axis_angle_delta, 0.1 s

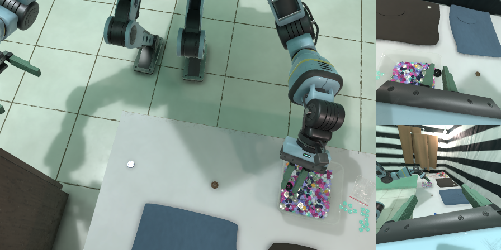R 564 -194 705, 24 97 -7, 94 -22 28, 110. L 611 462 477, 70 -14 -70, -18 -98 1, 20. Camera 837 239 1376, -36 -7 -93, -19 98 -1

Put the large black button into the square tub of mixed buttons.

right position: 0.0 0.0 0.0
left position: 0.6 5.0 -0.3; rotation: 0.11 0.21 0.97 2.3; gripper: 0.0
